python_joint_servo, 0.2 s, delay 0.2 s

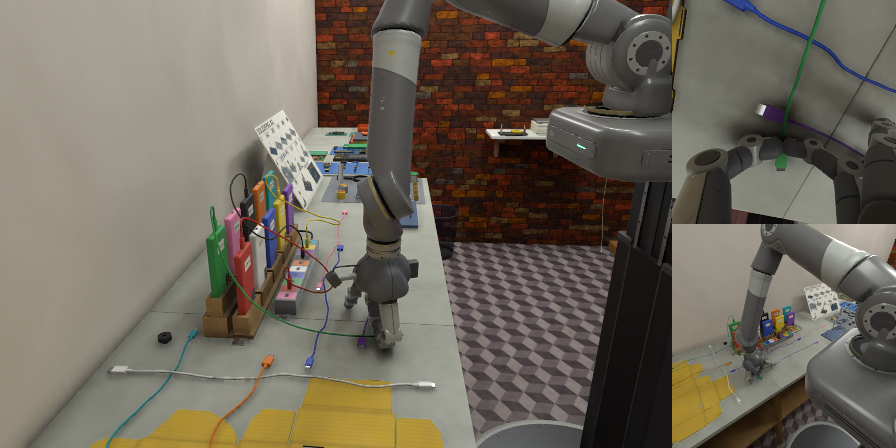R joints 5 63 23 112 113 -29 -16, 500 107 804, 1 -7 -100, 21 -97 7, 0, tips 0 -13 157, 30 115 165, 0 7 160, -30 116 165. Torso joints 911. Base. Camera 583 951 1338, 0 -94 -34, -100 1 -1
arm.servo_j([0.084, 1.096, 0.397, 1.951, 1.968, -0.508, -0.279])
arm.gripper.move(0.000)
arm.move_thumb(0.000, -0.013, 0.157)
arm.move_index(0.030, 0.115, 0.165)
arm.move_middle(0.000, 0.007, 0.160)
arm.move_ring(-0.030, 0.116, 0.165)
torso.move(0.911)
base.move(0.000, 0.000, 0.000)

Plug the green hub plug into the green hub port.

arm.servo_j([0.109, 1.049, 0.427, 1.980, 2.013, -0.534, -0.308])
arm.move_thumb(0.000, -0.010, 0.156)
arm.move_index(0.030, 0.118, 0.163)
arm.move_middle(0.000, 0.003, 0.157)
arm.move_ring(-0.030, 0.118, 0.162)
